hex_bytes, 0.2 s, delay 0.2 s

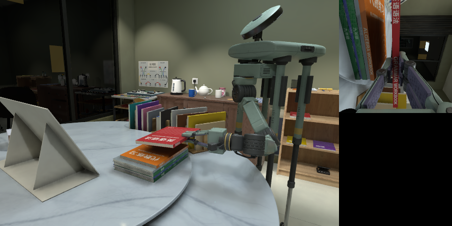R 76 268 808, -86 7 51, -6 -100 4, 12. Base. Camera 379, 0 21 98, 100 -1 0

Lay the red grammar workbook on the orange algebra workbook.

91970C82D79E8107FCFFF800800800
